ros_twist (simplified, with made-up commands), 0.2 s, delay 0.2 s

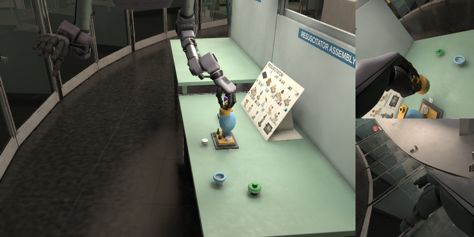R 450 -343 610, 69 -31 -65, 71 12 69, 96, tips 15 -12 123, 26 105 124, 5 106 125, -16 106 122, -40 102 103. L 218 339 285, -1 0 -100, -74 -67 0, 13, tips 15 -32 124, 22 -60 126, 5 -60 125, -12 -42 56, -28 -40 51. Base. Camera 1518 -125 916, -88 16 -45, 19 98 -2

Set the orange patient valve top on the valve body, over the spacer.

right_twist: {linear: {x: 0.000, y: 0.000, z: 0.000}, angular: {x: 0.00, y: 0.00, z: 0.00}}
right_gripper: {position: 0.096}
right_thumb: {thumb_x: 0.000, thumb_y: 0.000, thumb_z: 0.000}
right_index: {index_x: 0.000, index_y: 0.000, index_z: 0.000}
right_middle: {middle_x: 0.000, middle_y: 0.000, middle_z: 0.000}
right_ring: {ring_x: 0.000, ring_y: 0.000, ring_z: 0.000}
right_little: {little_x: 0.000, little_y: 0.000, little_z: 0.000}
left_twist: {linear: {x: 0.000, y: 0.000, z: 0.000}, angular: {x: 0.00, y: 0.00, z: 0.00}}
left_gripper: {position: 0.000}
left_thumb: {thumb_x: 0.000, thumb_y: 0.000, thumb_z: 0.000}
left_index: {index_x: 0.000, index_y: 0.000, index_z: 0.000}
left_middle: {middle_x: 0.000, middle_y: 0.000, middle_z: 0.000}
left_ring: {ring_x: 0.000, ring_y: 0.000, ring_z: 0.000}
left_little: {little_x: 0.000, little_y: 0.000, little_z: 0.000}
cmd_vel: {linear: {x: -0.063, y: -0.061}, angular: {z: 0.42}}
